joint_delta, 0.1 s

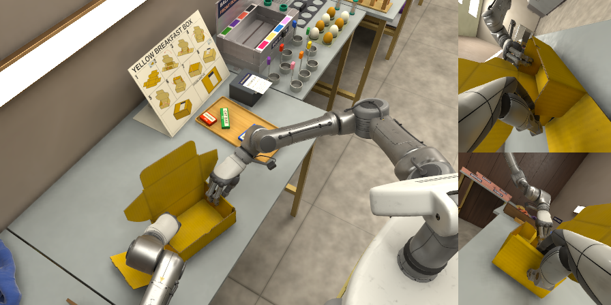R joints 48 51 -59 105 105 -35 -44, 591 -64 858, 4 40 -92, 13 91 40, 10, tips 17 39 132, 25 65 135, 7 65 135, -11 47 61. L joints 45 56 -64 114 50 -33 -23, 641 134 852, 50 -4 -87, -7 99 -9, 0, tips 18 -42 122, 20 -55 123, 7 -49 67, -11 -47 60. Torso joints 721. Base. Camera 108 433 1969, 41 -47 -78, -75 -66 0

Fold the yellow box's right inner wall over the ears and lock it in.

R498501504500506500497490t490521491i498488495m499490495r500500499 L498499500499497501500500t501479490i504519488m500500500r500500500 B500500500
